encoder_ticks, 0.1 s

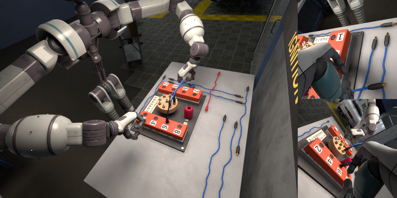R joints 42 86 -51 121 125 -37 -90, 497 -302 191, 40 22 -89, -3 97 23, 6, tips 24 39 133, 26 77 135, 8 54 93. L joints 102 52 -118 105 111 -63 -99, 547 241 88, 22 11 -97, 74 63 24, 6, tips 24 -39 133, 26 -77 136, 9 -54 93. Torso joints 563. Base. Camera 800 -596 807, -43 57 -70, 87 48 -14
2529,3023,1462,3429,3475,1626,1023,6,24,39,133,26,77,135,8,54,93,3209,2640,704,3239,3315,1326,916,6,24,-39,133,26,-77,136,9,-54,93,563,0,0,2048

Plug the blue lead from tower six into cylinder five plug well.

2530,3024,1463,3429,3476,1626,1022,6,24,39,133,27,77,135,8,54,93,3201,2625,692,3197,3311,1274,829,6,24,-39,133,26,-77,136,9,-54,93,563,0,0,2048
